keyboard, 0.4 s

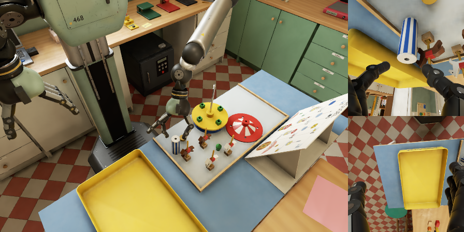R -338 415 355, 0 100 0, 78 0 62, 126, tips 0 -75 145, 23 74 147, 0 74 147, -23 74 147. L -4 687 499, -10 84 -54, 99 5 -11, 50, tips 0 34 145, 23 -100 131, 0 -33 147, -23 -102 129. Base. Camera 811, -1 76 65, 100 2 0

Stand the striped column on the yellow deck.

L> f38 x1
